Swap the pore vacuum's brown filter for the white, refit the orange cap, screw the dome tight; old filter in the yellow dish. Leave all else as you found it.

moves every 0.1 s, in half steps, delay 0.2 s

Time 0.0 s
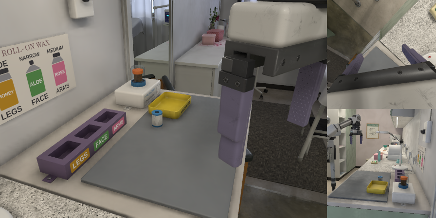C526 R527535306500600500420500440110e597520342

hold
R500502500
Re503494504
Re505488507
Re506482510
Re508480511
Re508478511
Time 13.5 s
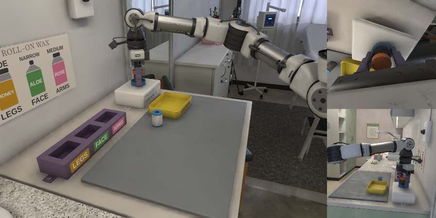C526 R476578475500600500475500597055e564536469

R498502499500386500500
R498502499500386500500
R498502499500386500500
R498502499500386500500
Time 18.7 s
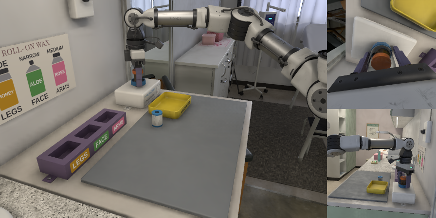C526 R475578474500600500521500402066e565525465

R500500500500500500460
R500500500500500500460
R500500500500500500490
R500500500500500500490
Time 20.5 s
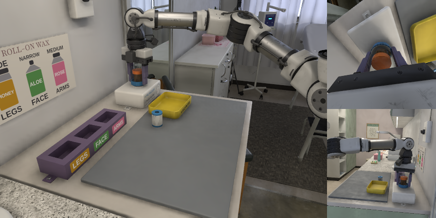C526 R475578474500600500588500453054e565528467

R500500500499388497500
R500500500499386497500
R500500500499386497500
R500500500501386498500
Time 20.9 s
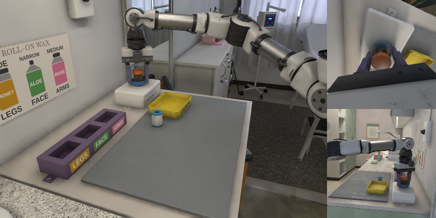C526 R476578474499600500596501528054e565531468

R500500500501388498500
R500502500501388498500
R498502499501386498500
R498502499501386498500
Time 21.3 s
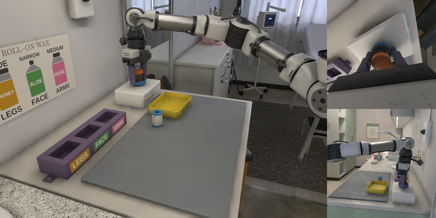C526 R476578474500600500549501587054e565534469

R498502499501386498500
R498502499501386498500
R498502499501386498500
R498502499501386498500
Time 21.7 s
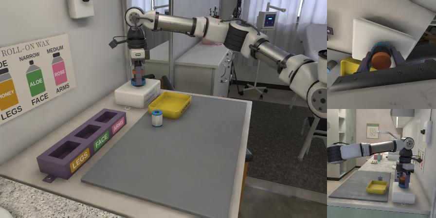C526 R476578475500600500473500596054e564536469

R498502499501386498500
R498502499501386498500
R498502499500388500500
R499502497500388500500
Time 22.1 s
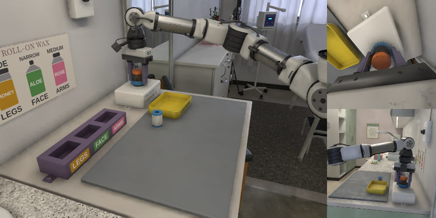C526 R476578475500600500413500550054e564537469

R499502497500386500500
R499502497500386500500
R499502497500386500500
R499502497500386500500
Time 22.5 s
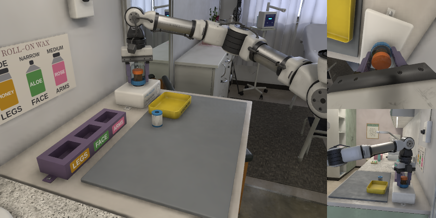C526 R476577475500600500403500475054e564539470

R499502497500390500500
R499502497500410500500
R501502498500436500511
R501502498500466500500
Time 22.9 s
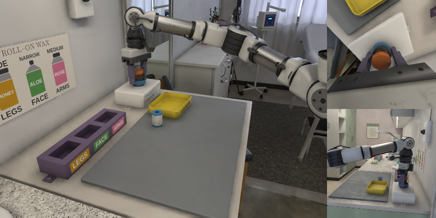C526 R475577475500600500448500414054e563540470

R501502498500486500500
hold
hold
R500502500
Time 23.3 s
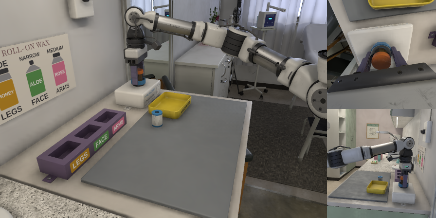C526 R475577475500600500476500403054e563540470

R500500500500504500500
R500500500500524500500
R500500500500548500500
R500500500500576500500
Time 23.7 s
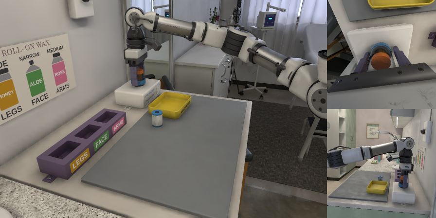C526 R476578474500600500476500403065e563541470

R500500500500594500500
R500500500500604500500
R500500500500604500500
R500500500500586500500
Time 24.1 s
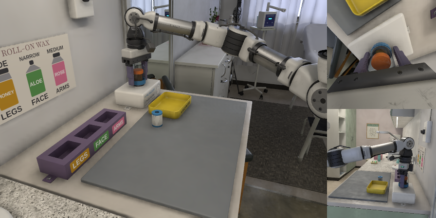C526 R476578474500600500435500424065e563540470

R500500500502562501460
R499500502502534501460
R500498500500512500460
R500500500
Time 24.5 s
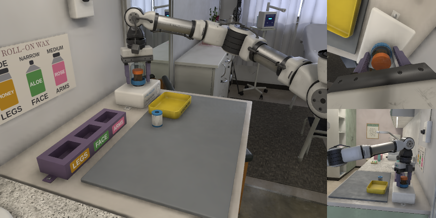C526 R476578474500600500404500474065e564539470

R500500500500500500460
R500500500500500500490
R498500499500496500490
R498500499500476500490
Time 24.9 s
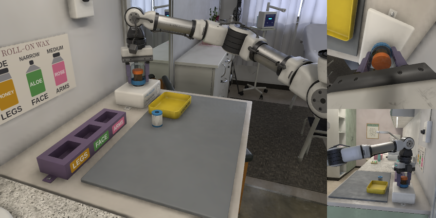C526 R476578475500600500402500479055e564538470

R498498499500452500500
R498496499500424500500
R498496499500404500500
R498494499500394500500
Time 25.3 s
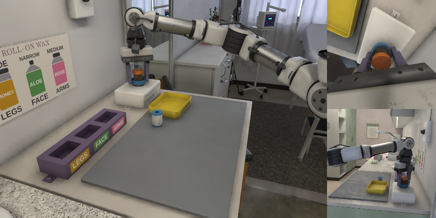C526 R476578475500600500406500465055e564539470

R498492499500396500500
R498492499500414500500
R498492499500436500500
R498494499500464500500
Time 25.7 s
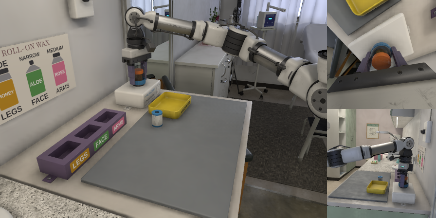C526 R476577475500600500449500414055e564540470

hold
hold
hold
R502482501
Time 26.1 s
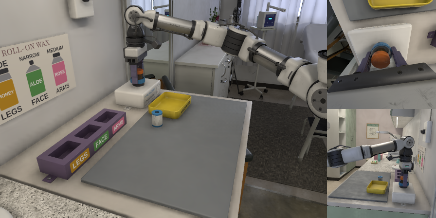C526 R475576474499600500477500403055e563540470

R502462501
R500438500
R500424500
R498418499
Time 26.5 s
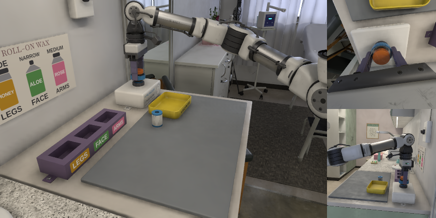C526 R476572475499600500476500403055e563538469

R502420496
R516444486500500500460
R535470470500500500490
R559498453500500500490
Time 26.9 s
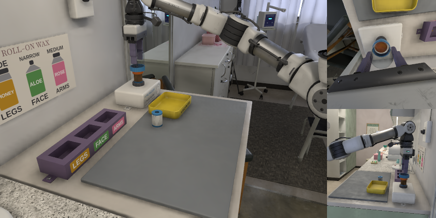C526 R476556474499600500476500403054e560530464

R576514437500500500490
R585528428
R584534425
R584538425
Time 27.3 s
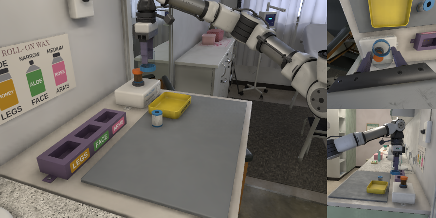C526 R488556464499600501476501403054e571529470

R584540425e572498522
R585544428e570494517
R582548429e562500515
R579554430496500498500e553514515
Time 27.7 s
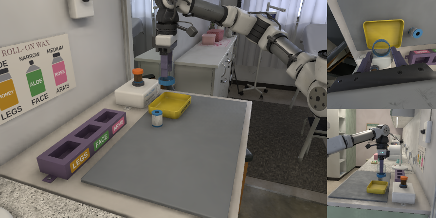C526 R505563450499600501476501403054e586531477

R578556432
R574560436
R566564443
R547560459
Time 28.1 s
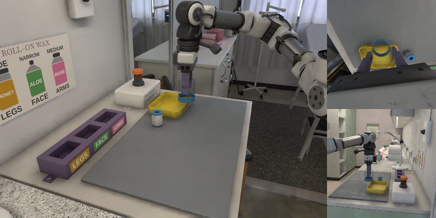C526 R521574436499600501476500403054e597532480

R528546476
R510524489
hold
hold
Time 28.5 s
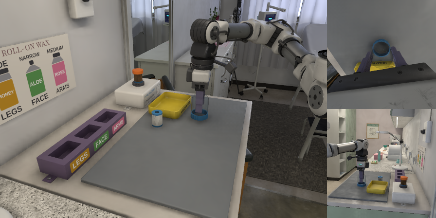C526 R529585429500600500476500403054e602536482

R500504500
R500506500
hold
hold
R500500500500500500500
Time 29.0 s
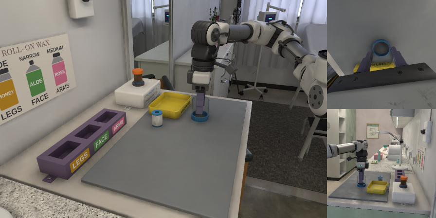C526 R529585429499600500476500403054e602537482

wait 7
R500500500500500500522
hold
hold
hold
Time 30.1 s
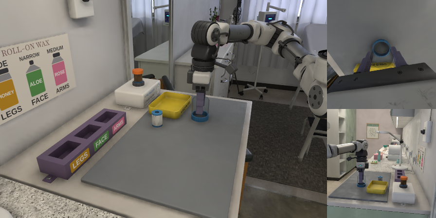C526 R529585429499600500476500403054e602537482

hold
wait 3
R500484500
R499466502501500498500
R496436503
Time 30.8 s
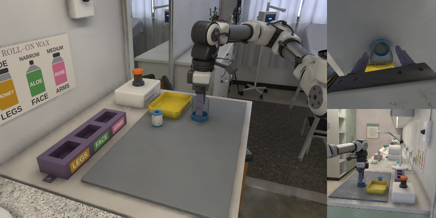C526 R529585429499600500476500403076e602537482

R492414507500502500500
R472410524
R449422544500502500500
R428446560
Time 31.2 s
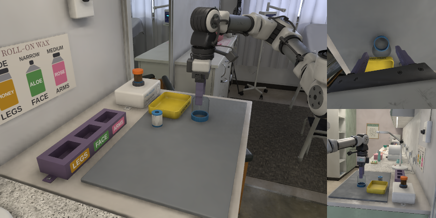C526 R529574430500600500476500403076e602532480

R419464569501502498485
R415480574e448492488
R414488576
R413496577
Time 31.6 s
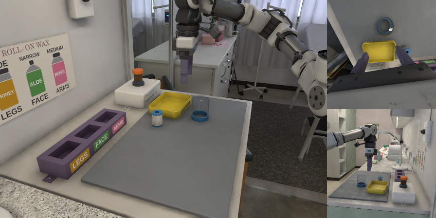C526 R516561440500600499475500403076e594529478

R411502577
R410508578502502501500
R411510577
R414512576504502502500
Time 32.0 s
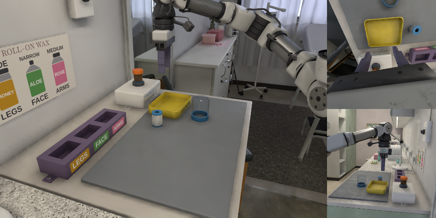C526 R499559455501600499474499403061e582529475

R419514569
R437514556
R456510539
R476506522
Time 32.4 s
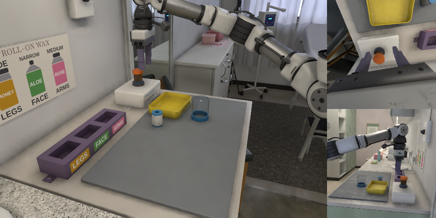C526 R482561469501600500473500404061e567530469

hold
hold
hold
R500510500
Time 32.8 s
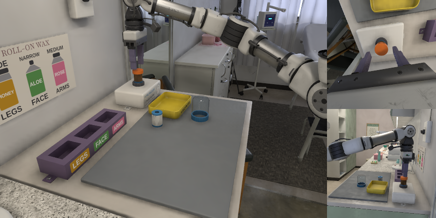C526 R476562475500600500473500404061e561531465

R502522501
R502530501
R502526501
R500516500
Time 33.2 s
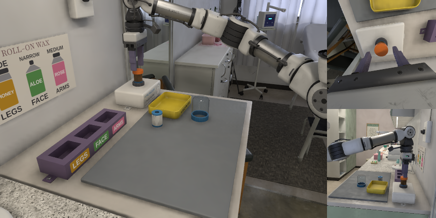C526 R476564474500600500473500404061e562532466

hold
hold
R500500500500500500460
R500500500500500500460
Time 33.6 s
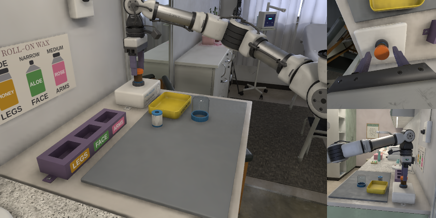C526 R476568475500600500473500404061e562534467

R500500500500500500460
hold
R500500500500500500460
R500500500500500500490
R500500500500500500490
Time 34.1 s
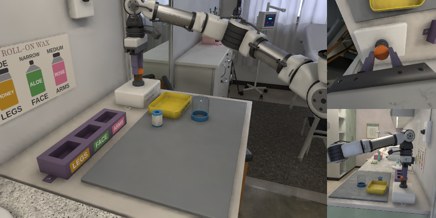C526 R476568475500600500473500404040e562534467

R500500500500500500490
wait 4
R500484500
R504468497
R520456492
R543460485
R572480480
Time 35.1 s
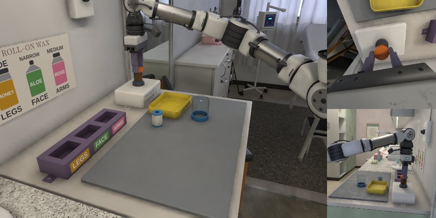C526 R476565475500600500473500404040e562533467

R592502472
R602520470
R603530468496500498500
R601536467
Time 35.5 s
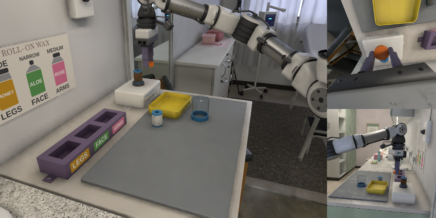C526 R488561471499600501473501404040e575530472

R599542466
R598546468
R597550470e595522516
R595552471
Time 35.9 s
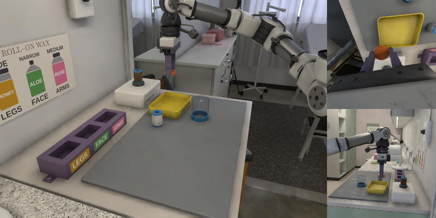C526 R508567465500600501473501404040e594534480

R593556470
R586560471
R577560475
R555552483
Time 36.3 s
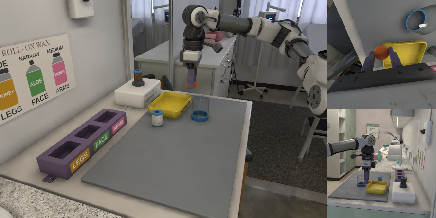C526 R527578459500600501473501404040e613539482

R532540489
R513524495
hold
R500500500499500502500
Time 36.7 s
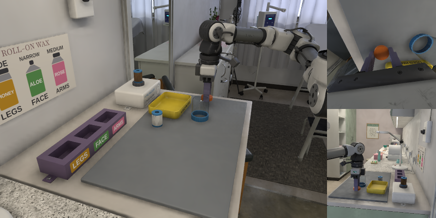C526 R539588455500600500473500404040e624545483

hold
R500500500
R500504500
R500512500
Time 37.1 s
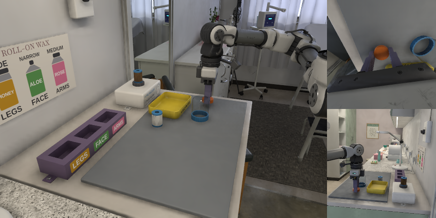C526 R540589455500600500473500404040e625546483

R500518500
R500520500
R500514500
hold
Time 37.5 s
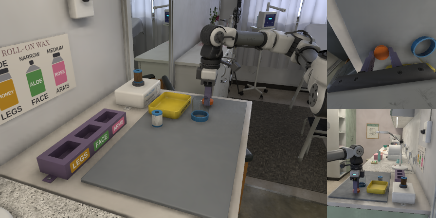C526 R540591455500600500473500404040e625547483

hold
R500500500
hold
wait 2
R500500500500500500521
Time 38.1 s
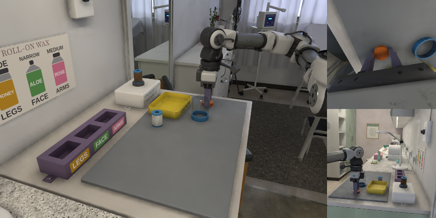C526 R540593455500600500473500404040e625547483

hold
hold
hold
hold
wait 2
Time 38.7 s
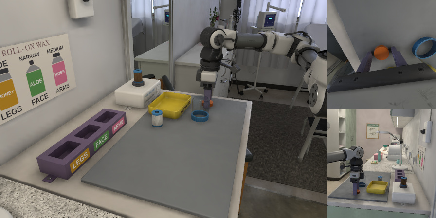C526 R540593455499600500473500404061e625547483

hold
R495484502
R487468505
R463446513
R439434519
R418432526
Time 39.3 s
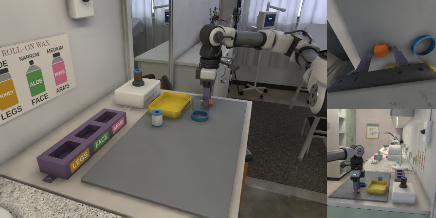C526 R539590455499600500473500404061e624546483

R408440528501500498492
R402448532
R399452533
R398458535
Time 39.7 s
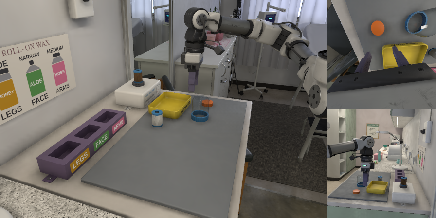C526 R524577460500600500473500404061e609539482

R396462534
R395466533
R392468534
R394476535
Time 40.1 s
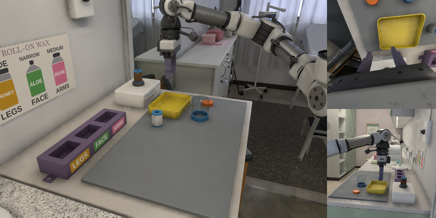C526 R504568466501600499473500404053e589534479

R399482533
R422496526
R446506518
R475508510
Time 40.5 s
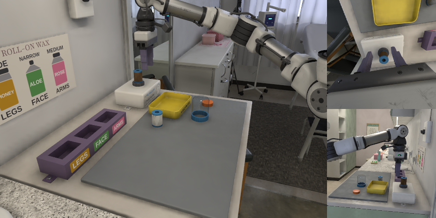C526 R483562472501600499473499404053e568531470

R491504505
R499502502
R500502500502500501500
R500502500
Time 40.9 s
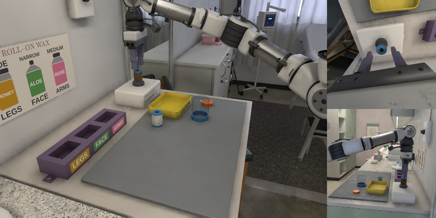C526 R476563475500600499473499404053e561532466

hold
R499506502
R500518500
R500534500
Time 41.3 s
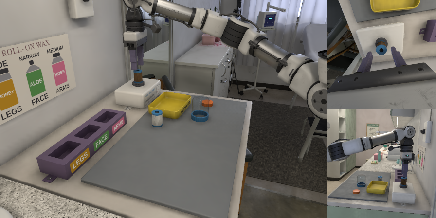C526 R476563475500600500473500404053e561532466

R502546501
R500544500
R500536500
R500520500
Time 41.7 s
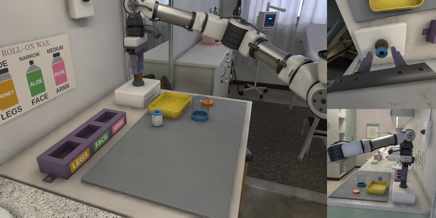C526 R476569475500600500473500404053e562535468

R500508500
hold
R500500500500500500460
R500500500500500500460
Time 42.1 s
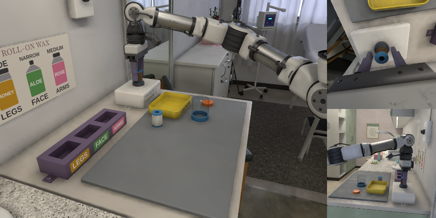C526 R476574475500600500473500404053e563537469

R500500500500500500460
hold
R500500500500500500460
R500500500500500500467
hold
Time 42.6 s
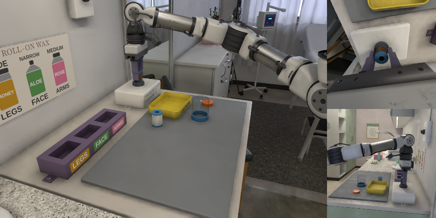C526 R476574475500600500473500404032e563537469

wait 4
R500484500
R500468500
R500446500
R501436498
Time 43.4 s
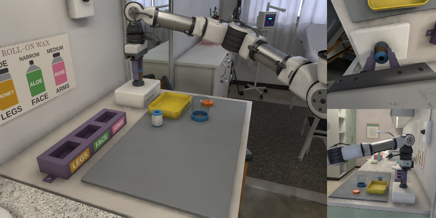C526 R476573475500600500473500404032e563537469

R501424498
R504432496
R519464485
R536498467
